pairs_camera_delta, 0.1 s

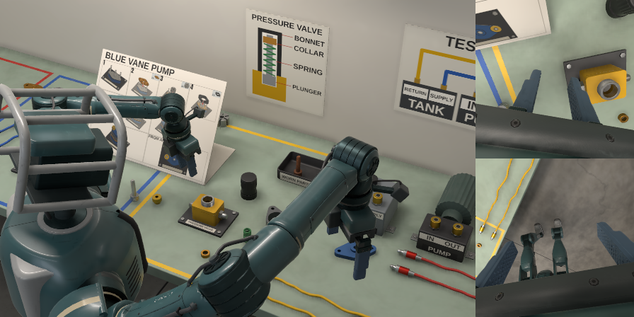R 196 165 1351, 1 79 61, 29 58 -76, 110. L -135 24 2016, 14 72 68, 61 48 -63, 38. Base. Camera 1363, -1 -79 -61

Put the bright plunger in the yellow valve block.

R: position x=+0 y=+0 z=+0 | L: position x=-57 y=+2 z=-1 rotation rx=-1.8 ry=-1.9 rz=+2.4 | base forward=+0 left=+0 turn_left=+0.0
